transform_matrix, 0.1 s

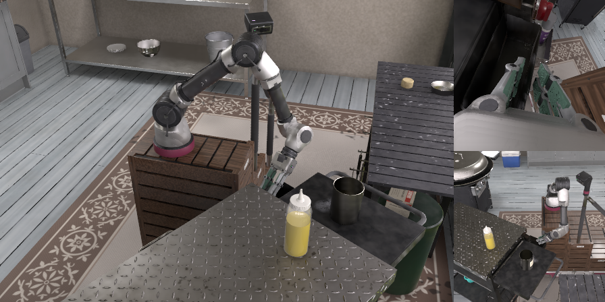R 401 383 837, 61 -34 -72, -49 -87 -1, 28. Camera 1775 657 1948, -79 -26 -56, -30 95 -2
matrix: 0.621 -0.494 0.608 0.401 -0.359 -0.869 -0.340 0.383 0.696 -0.007 -0.718 0.837; gripper: 0.028

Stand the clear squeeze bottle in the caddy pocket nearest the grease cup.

matrix: 0.608 -0.509 0.609 0.395 -0.387 -0.860 -0.333 0.388 0.693 -0.033 -0.720 0.875
